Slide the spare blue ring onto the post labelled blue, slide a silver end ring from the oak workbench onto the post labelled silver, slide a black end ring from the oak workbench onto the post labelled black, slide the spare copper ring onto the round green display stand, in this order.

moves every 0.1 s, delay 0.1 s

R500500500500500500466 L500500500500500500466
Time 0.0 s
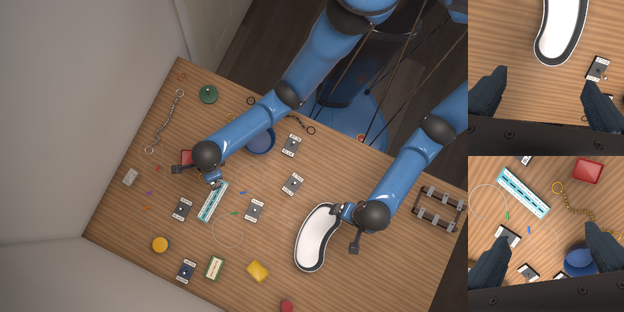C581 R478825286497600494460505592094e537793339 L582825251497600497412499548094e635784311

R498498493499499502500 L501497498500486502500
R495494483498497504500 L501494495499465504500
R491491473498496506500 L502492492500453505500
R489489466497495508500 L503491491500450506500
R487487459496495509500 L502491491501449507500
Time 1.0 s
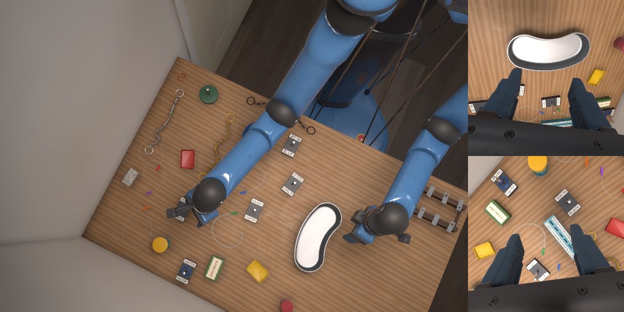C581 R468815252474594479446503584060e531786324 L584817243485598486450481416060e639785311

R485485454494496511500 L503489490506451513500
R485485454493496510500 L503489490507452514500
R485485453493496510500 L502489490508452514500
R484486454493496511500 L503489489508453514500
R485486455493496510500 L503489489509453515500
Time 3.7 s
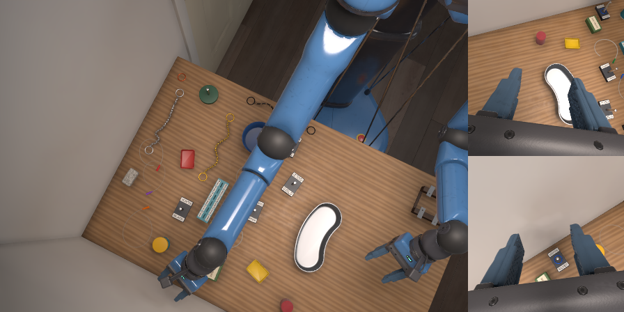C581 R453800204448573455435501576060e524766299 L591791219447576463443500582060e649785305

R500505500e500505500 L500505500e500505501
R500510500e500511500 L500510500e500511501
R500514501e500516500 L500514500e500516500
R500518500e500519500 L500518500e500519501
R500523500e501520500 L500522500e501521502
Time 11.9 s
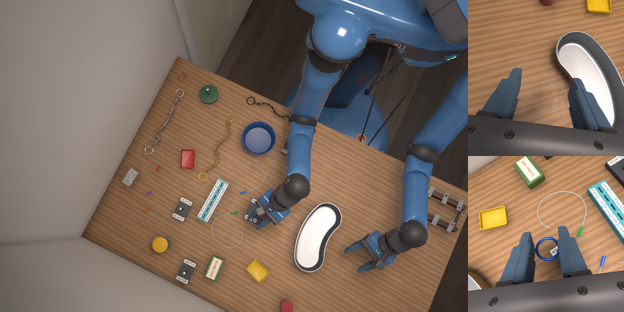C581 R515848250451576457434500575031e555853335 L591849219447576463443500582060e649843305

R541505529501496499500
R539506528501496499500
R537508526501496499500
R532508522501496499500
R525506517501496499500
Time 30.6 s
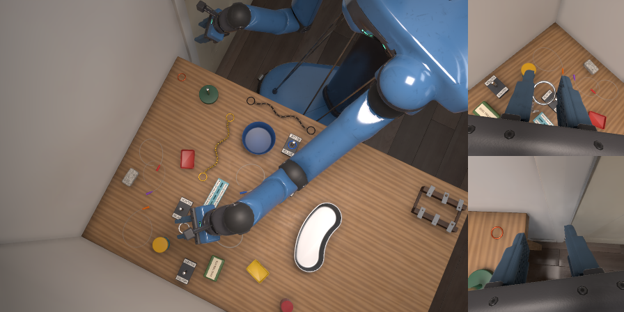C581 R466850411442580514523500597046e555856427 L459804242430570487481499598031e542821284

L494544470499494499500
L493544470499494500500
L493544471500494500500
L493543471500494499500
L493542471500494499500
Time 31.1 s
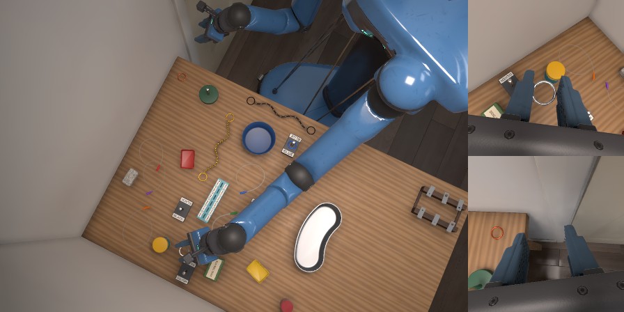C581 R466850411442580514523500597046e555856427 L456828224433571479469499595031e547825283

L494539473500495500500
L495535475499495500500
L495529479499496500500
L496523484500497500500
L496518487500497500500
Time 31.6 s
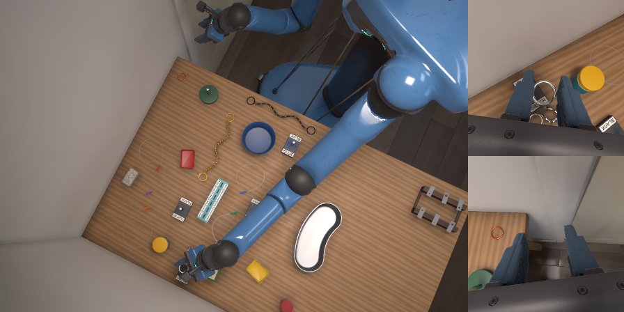C581 R466850411442580514523500597046e555856427 L454849210437572472460500592031e547823280

L497515489
L499508493499499500500
L500502498500499500500
hold
hold
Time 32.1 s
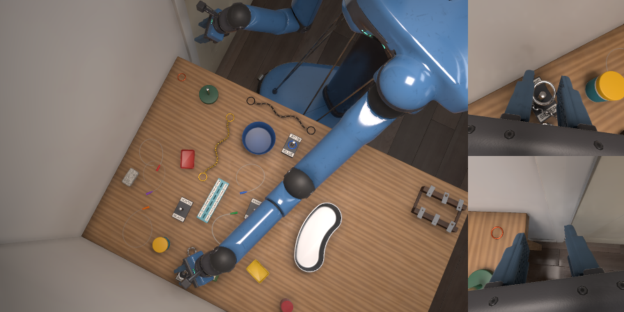C581 R466850411442580514523500597046e555856427 L453856205438572470457500590031e546820278

L500500500
L500500500
L500502500
L500509500
L500517500
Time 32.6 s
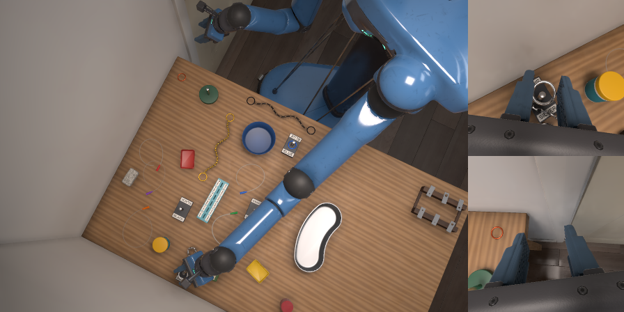C581 R466850411442580514523500597046e555856427 L452856205438572470457500590031e546819278

L500522500
L499525500
L499524500
L500521500
L500517500
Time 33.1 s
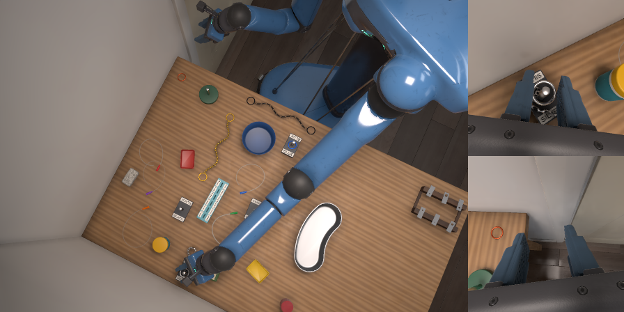C581 R466850411442580514523500597046e555856427 L452869205438573470457500590031e546819278

L500514500
L500511500
L501508500
hold
hold
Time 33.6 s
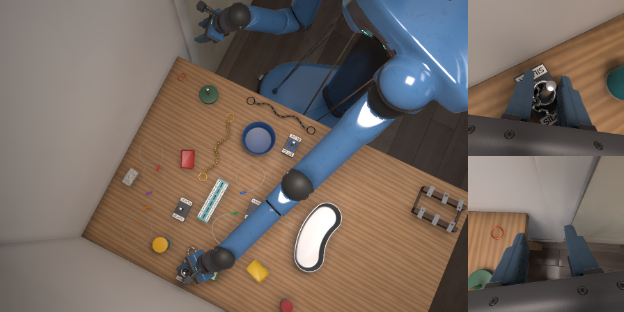C581 R466850411442580514523500597046e555856427 L452876204438572470457500590031e545817276

L500502501500500500515
hold
hold
hold
hold
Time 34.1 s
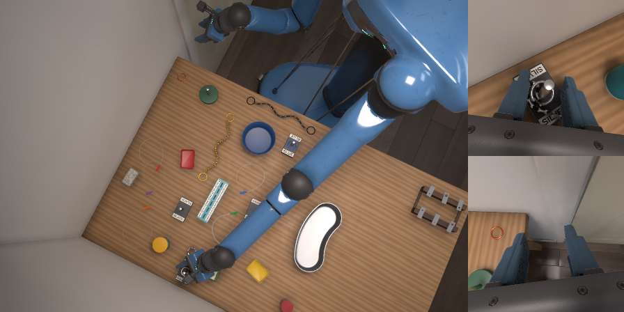C581 R466850411442580514523500597046e555856427 L452876205437572470457500590046e545817277

hold
L501490499
L501477499
L500465499
L501458502
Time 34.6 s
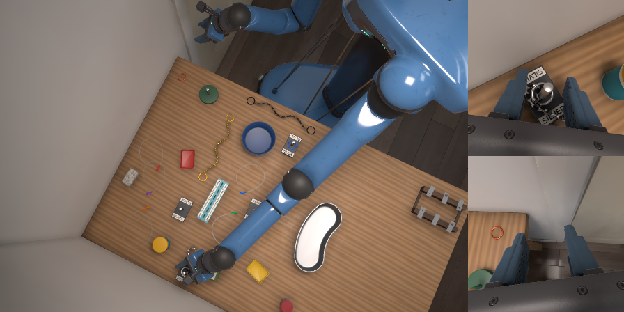C581 R466850411442580514523500597046e555856427 L452871205437572470457500590046e546819278

L504456509500501499500
L507459519
L511471531501503499500
L516486542501504499500
L518496547501505499500
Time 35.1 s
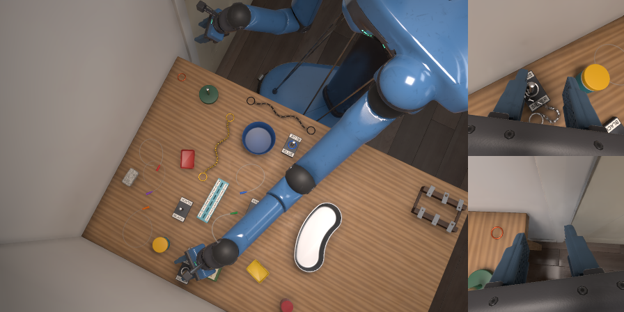C581 R466850411442580514523500597046e555856427 L455850213438573472459500591046e549826282

L518500548501505499500
L518502549500505499500
L518503549500506499500
L518502549501506499500
L519502549501506499500
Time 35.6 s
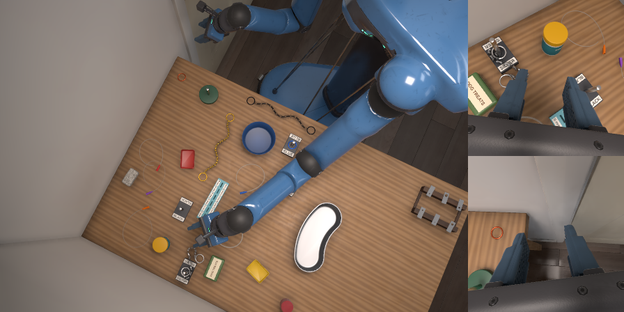C581 R466850411442580514523500597046e555856427 L465849239437574478467501595046e559840297

L519503549501507498500
L518502549501507498500
L518502549501508499500
L519503550501508499500
L519502550501508499500
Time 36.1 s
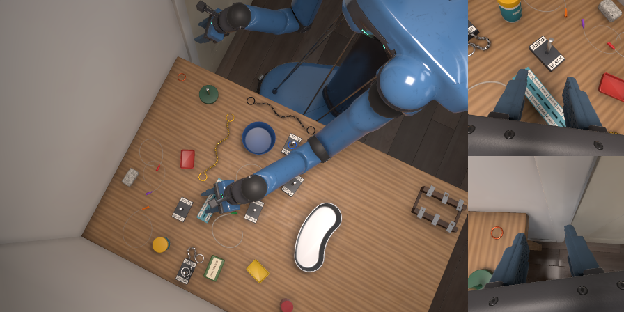C581 R466850411442580514523500597046e555856427 L475850266436576486479500598046e569849310

L518502549500509499500
L519502550500510499500
L519502550501511498500
L519502550501511498500
L518502550500511499500
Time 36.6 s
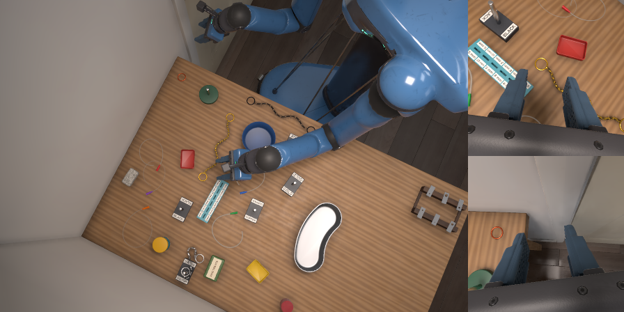C581 R466850411442580514523500597046e555856427 L485851294436577497496500600046e581854321

L519502550500512499500
L519502550501513499500
L519502550501514499500
L519502550500514499500
L519502550500515499500
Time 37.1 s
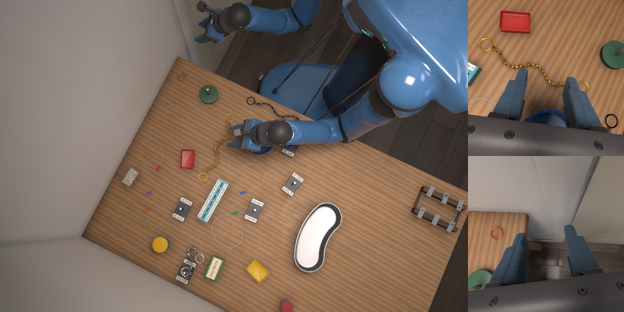C581 R466850411442580514523500597046e555856427 L495851322439578511518500598046e592856327

L520503550500516499500
L520508549500516499500
L519514547500515498500
L516520541501513499500
L513525534501511499500
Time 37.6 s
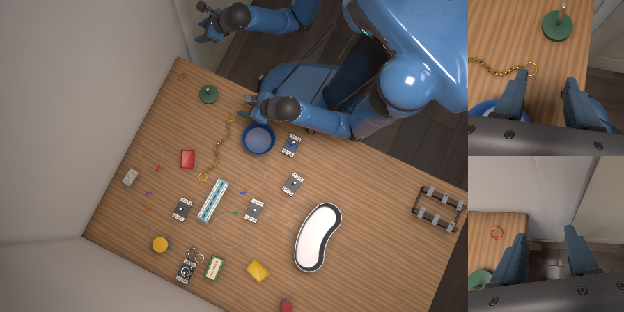C581 R466850411442580514523500597046e555856427 L505855348446580526545501589046e601856328

L510525525500509499500
L507521517500506500500
L504512510501503500500
hold
L500501500500501500500
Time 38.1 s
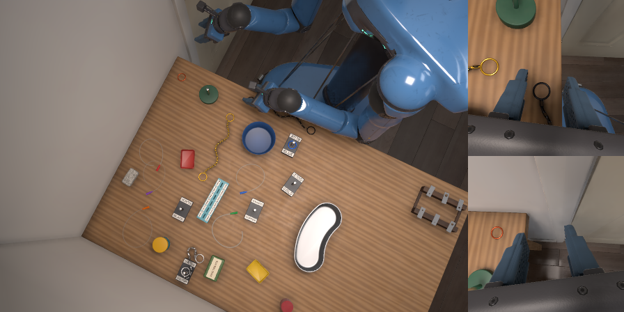C581 R466850411442580514523500597046e555856427 L510866361450580534556500583046e609855326

hold
hold
L499509501
L498519501
L498522501
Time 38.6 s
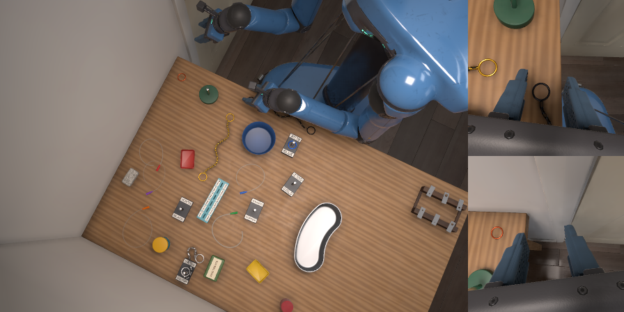C581 R466850411442580514523500597046e555856427 L510868361451580534557500582046e609855326

L498520501
L499518501
L500516500
L500512500
L500508500
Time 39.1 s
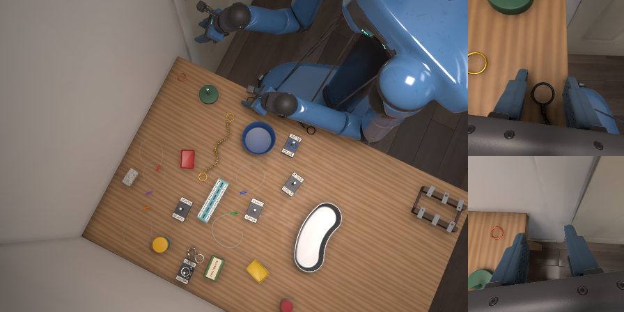C581 R466850411442580514523500597046e555856427 L509879361451580534557500582046e613855326

L501504500
hold
hold
L500501500500500499473
hold
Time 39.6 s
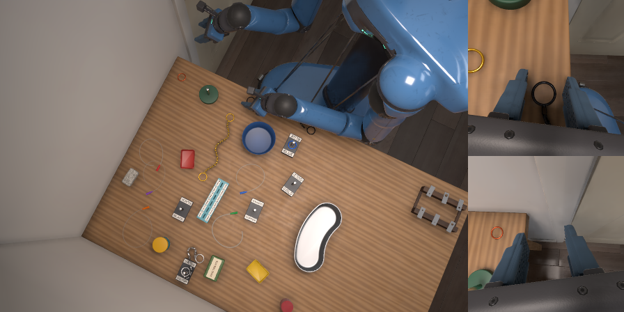C581 R466850411442580514523500597046e555856427 L509881361451580534557500582046e614854325

hold
hold
hold
hold
L500497500
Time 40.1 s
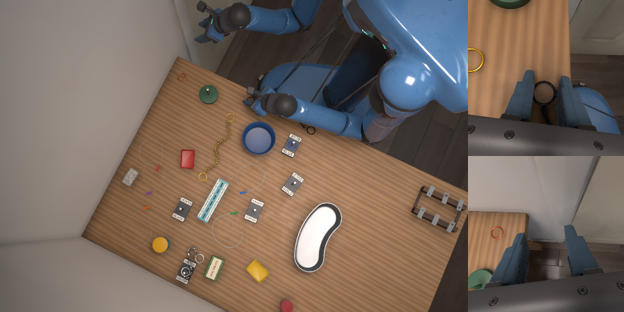C581 R466850411442580514523500597046e555856427 L509881361451580534557500582031e613854325

L500491500
L498482500500501500500
L497476499
L494471498
L489467497
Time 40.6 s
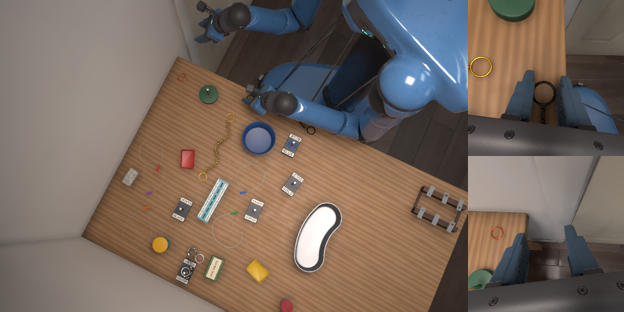C581 R466850411442580514523500597046e555856427 L508873361451580534558500582031e610855326

L486465497
L485466496500499500500
L487469496
L489473497
L492482498
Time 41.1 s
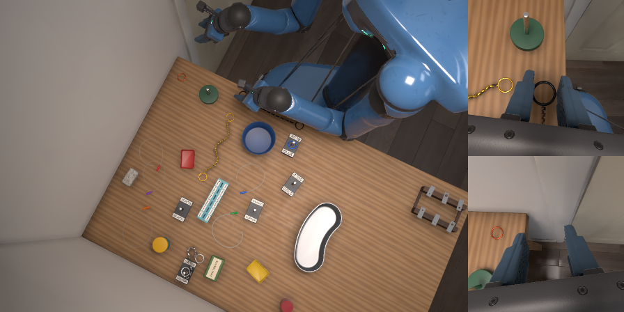C581 R466850411442580514523500597046e555856427 L501854359451580534557500582031e594856329

L496492499
hold
hold
hold
hold
hold
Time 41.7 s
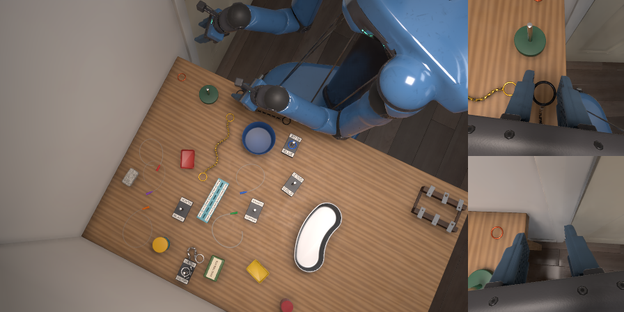C581 R466850411442580514523500597046e555856427 L499851358451580534557500582031e589855330

L497490499502500502500
L494479497503501504500
L493475497503502505500
L493473497504502506500
L490466495506502507500
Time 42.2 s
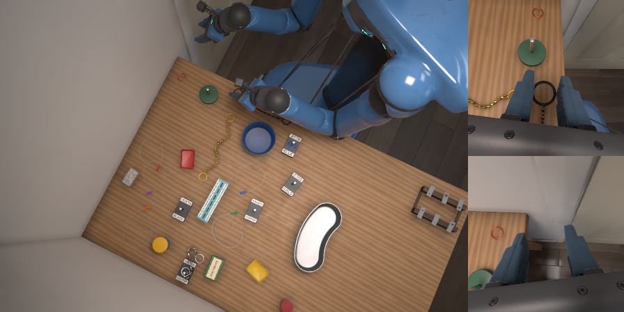C581 R466850411442580514523500597046e555856427 L497842357447576538559500581031e585855330

L488457494507502508500
L486454492507501509500
L483454489507501509500
L480457485507500509500
L478462480506498508500
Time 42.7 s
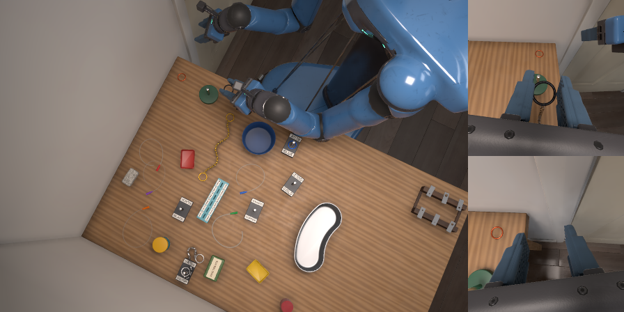C581 R466850411442580514523500597046e555856427 L489818352437560549561500579031e570851327

L477467476505496507500
L475471473504495506500
L472476469504494506500
L470481465503493505500
L469486462502492504500
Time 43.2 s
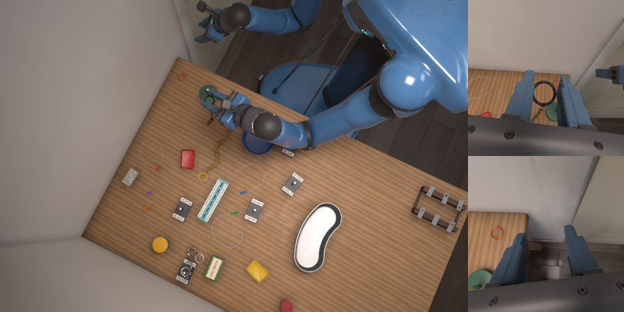C581 R466850411442580514523500597046e555856427 L475802337426548547554500584031e556845319

L469489460501491503500
L469491459501491502500
L469494459501491502500
L470499458500491502500
R499500499 L473504459500491500500
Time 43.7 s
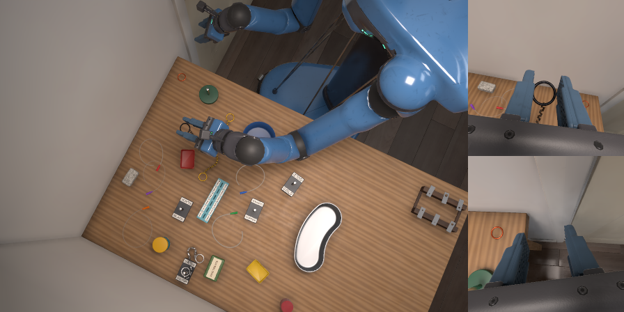C581 R466850411442580514523500597046e555856427 L458797314417543536540500592031e549839310

R493501491500498500500 L478511462500490498500
R485501482500496501500 L482517463499490497500
R478502474500494501500 L485524465498490496500
R474504468500493501500 L488530466498489494500
R471508465500493501500 L493538468498489492500
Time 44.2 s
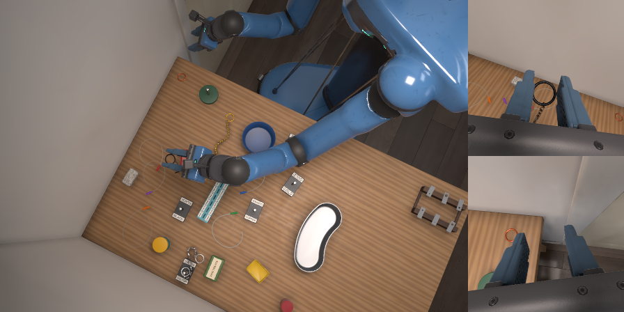C581 R459851402440580510517500599046e549855425 L448806292415548520523500597031e547836304

R471513465500494501500 L498543470498489491500
R475520469500495501500 L500545472498489490500
R480525476500496501500 L501545473499489490500
R487526484 L502545473499489490500
R493523490499498501500 L502544473499489490500
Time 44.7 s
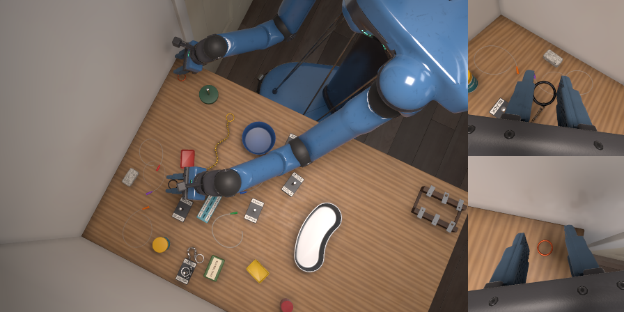C581 R445861385439579505508499600046e541854419 L447831276423563502502499600031e551838305

R497513495 L502540475500491492500
L503536477500492494500
R500500500500500501500 L503530480500493495500
L502524484500494495500
L501518487500496497500
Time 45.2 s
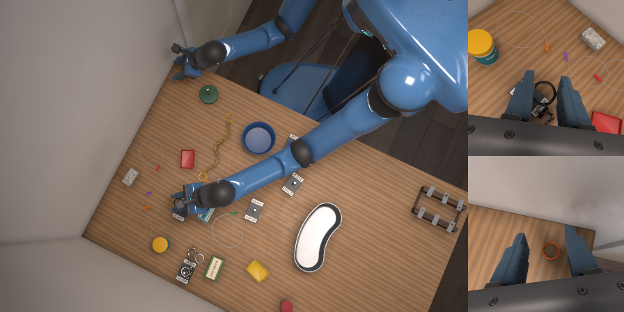C581 R444866383437578504506500600046e542854419 L448851263432573491486500599031e552839304

L501514489500497499500
L501509493
hold
hold
hold
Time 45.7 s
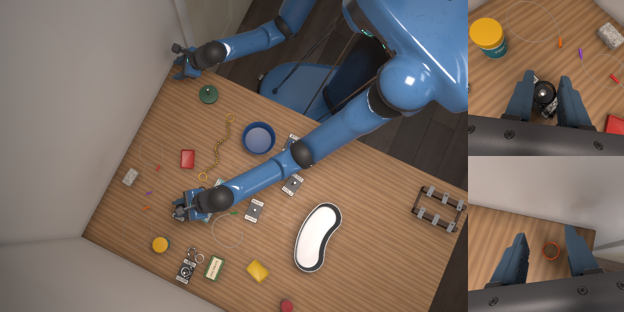C581 R444866383437578504506500600046e542854419 L448856259434574488482500598031e553839303

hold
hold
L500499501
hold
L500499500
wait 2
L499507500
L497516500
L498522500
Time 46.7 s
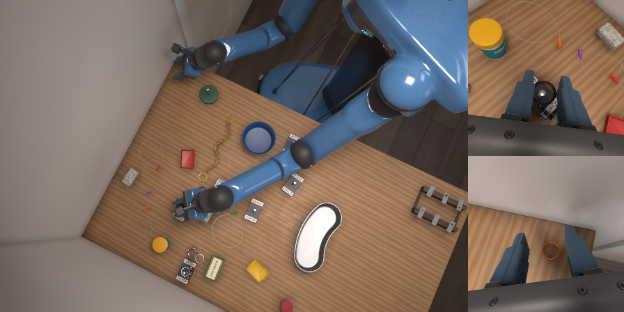C581 R444866383437578504506500600046e542854419 L448857259434575488482500598031e553839303

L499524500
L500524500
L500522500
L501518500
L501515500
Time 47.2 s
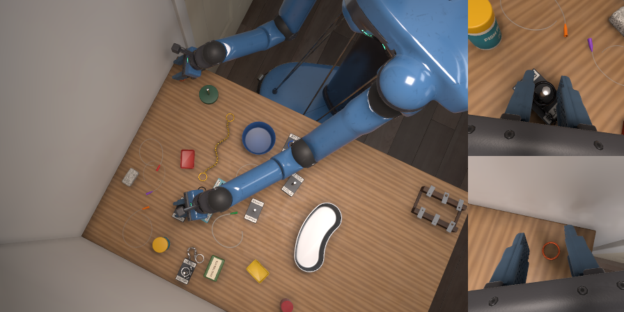C581 R444866383437578504506500600046e542854419 L447870259434574488482500598031e555841304

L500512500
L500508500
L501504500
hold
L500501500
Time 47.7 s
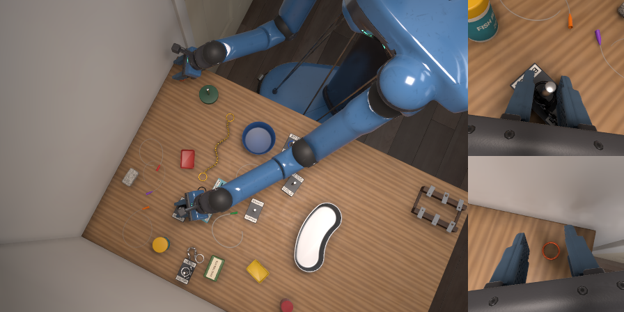C581 R444866383437578504506500600046e542854419 L447876259434574488482500598031e555841305

hold
L500501500500500499515
hold
hold
hold
hold
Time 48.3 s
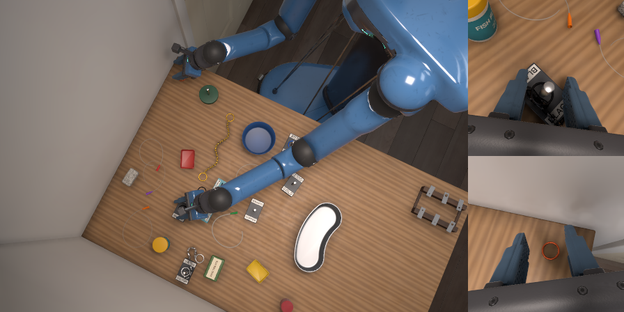C581 R444866383437578504506500600046e542854419 L447876259434575488483500598045e555841305

hold
R500509500 L501490499
R500519500 L501479498
R500522500 L500469499
R500521500 L501463500
R501519500 L504459501
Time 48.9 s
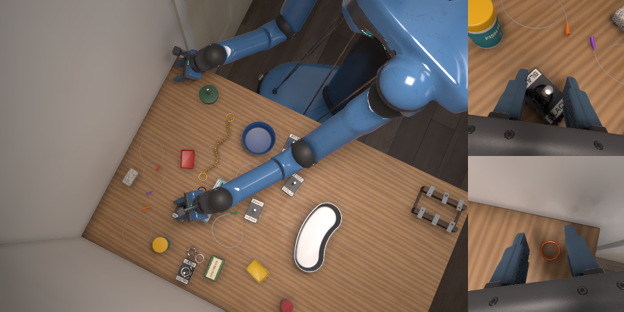C581 R444873383437578504506500600046e544855420 L448868258435575488482500598046e554841304

R501515500 L508458501
R500511500 L516464502500499499500
R500509500 L522471503
L523479504501499499500
R501501500 L520486503
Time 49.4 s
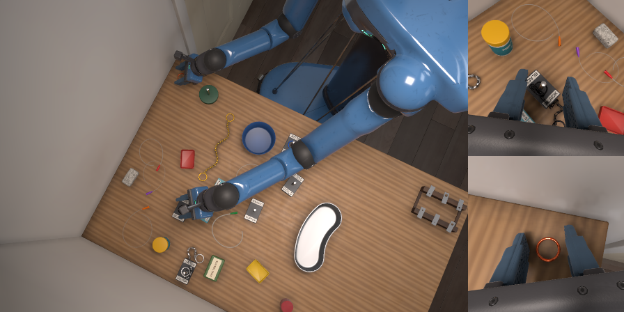C581 R444881383437578504506500600046e546855422 L454847260435575487481501598046e554840303

L511493502500499500500
L503499501
hold
hold
hold
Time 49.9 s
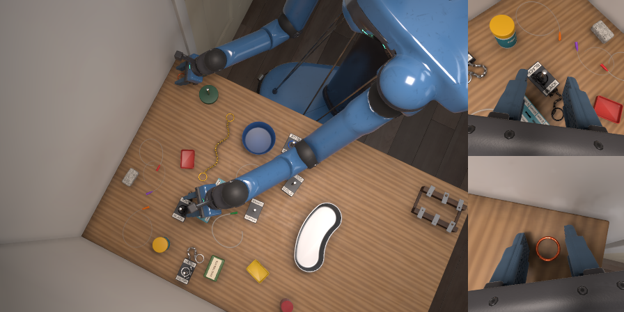C581 R444881383437578504506500600046e546855422 L460844261436575487480500598046e556841303

hold
R500500500500500500473
hold
hold
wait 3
R500496501
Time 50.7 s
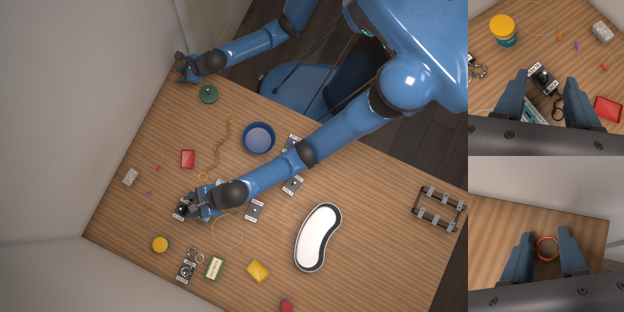C581 R444881383437578504506500600031e546855422 L460844260436575487480500598046e556841303

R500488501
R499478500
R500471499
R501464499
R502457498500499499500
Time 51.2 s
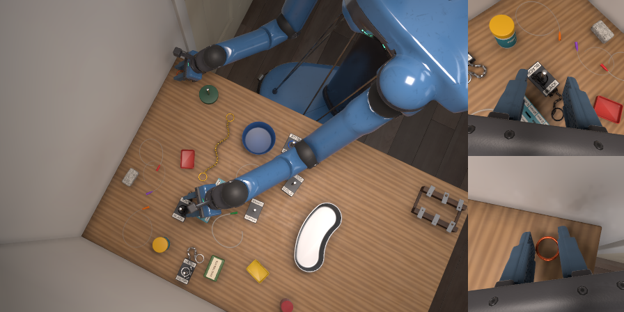C581 R444872383437578504506500600031e544855420 L460844261436575487480500598046e556841303

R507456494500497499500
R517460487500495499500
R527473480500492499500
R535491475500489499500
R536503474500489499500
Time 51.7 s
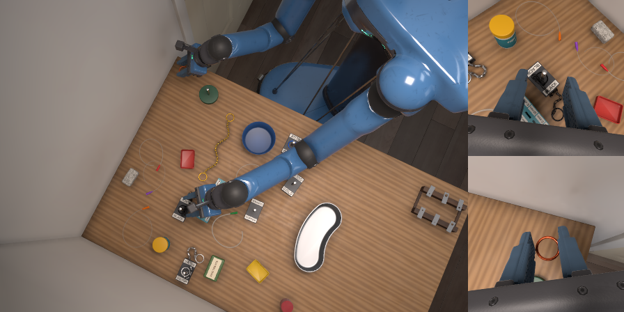C581 R451851377438579499498500600031e539853416 L460844261436575487480500598046e556841303

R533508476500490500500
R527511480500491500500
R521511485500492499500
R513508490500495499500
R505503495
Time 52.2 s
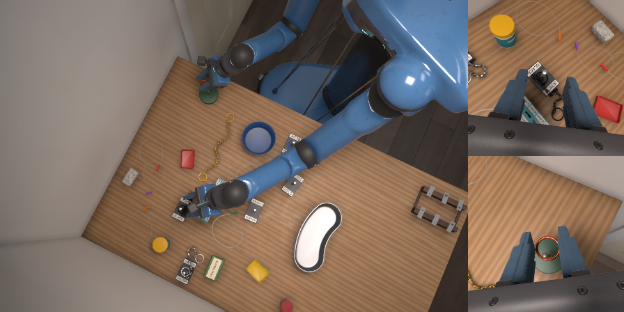C581 R468855366440579488480500598031e549855420 L460844261436575487480500598046e556841303

R501500499
hold
hold
R500508500
R500517500
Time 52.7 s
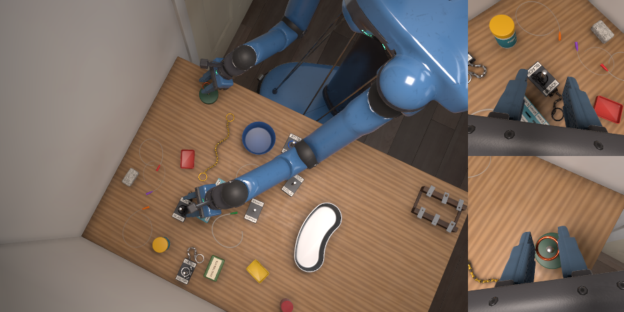C581 R470856365440579487478500598031e549855421 L460844261436575487480500598046e556841303

R501523501
R501525501
R501524500
R500522500
R500519500
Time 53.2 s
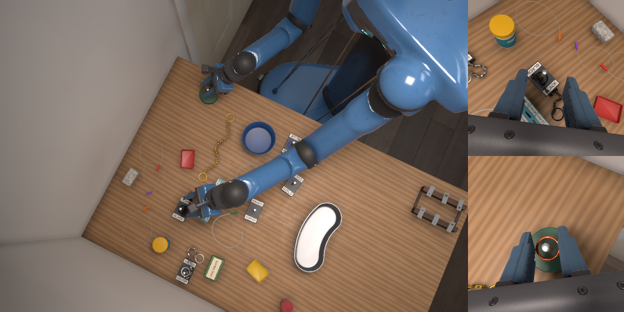C581 R470869365440579487479500598031e554856425 L460844261436575487480500598046e556841303

R500516500
R501512500
R501508500
R500504500
hold
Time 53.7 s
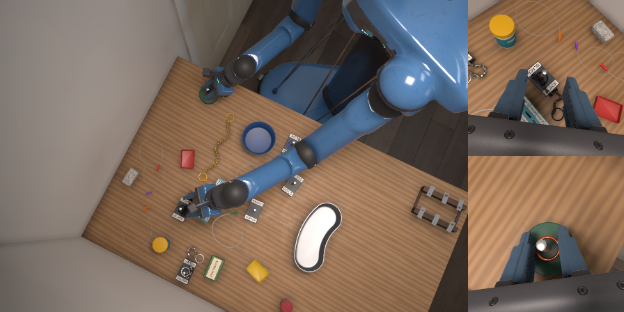C581 R470877365440579487478500598031e556856428 L460844261436575487480500598046e556841303

R500500500
hold
R500500500500500500522
hold
hold
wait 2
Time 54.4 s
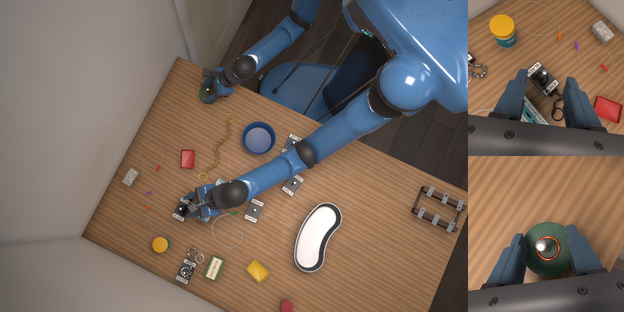C581 R470877365440579487478500598053e556856428 L460844261436575487480500598046e556841303

hold
R500497500
R501489500
R501479501
R500471500
R500465500
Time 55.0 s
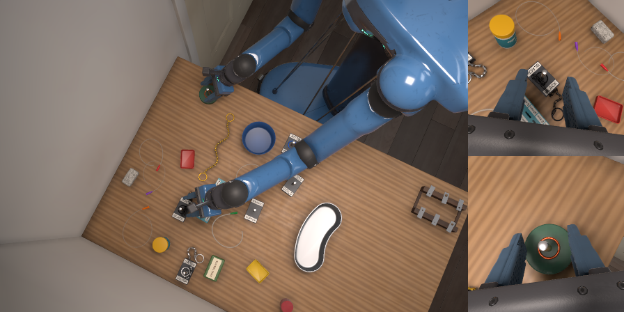C581 R470872365440579487478500598053e555856427 L460844261436575487480500598046e556841303

R504459501500499500500
R509458502500499499500
R516464503500498499500
R522471504500497499500
R523479504500497499500
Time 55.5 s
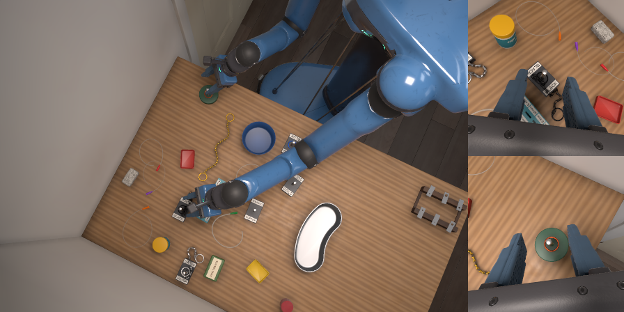C581 R474851366441580485476500597053e549855421 L460844260436575487480500598046e556841303

R519486504501497500500
R511493502
hold
hold
R500500500
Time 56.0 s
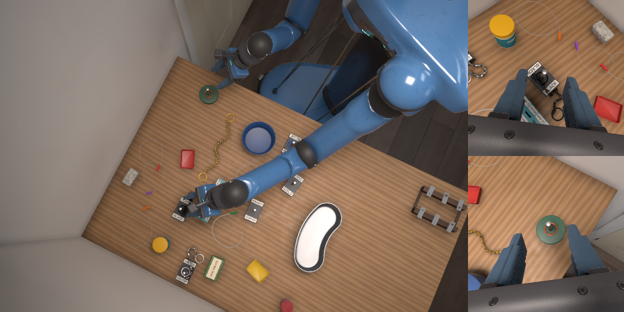C581 R482844368442580484472500596053e550855420 L460844261436575487480500598046e556841303

hold
hold
hold
hold
hold
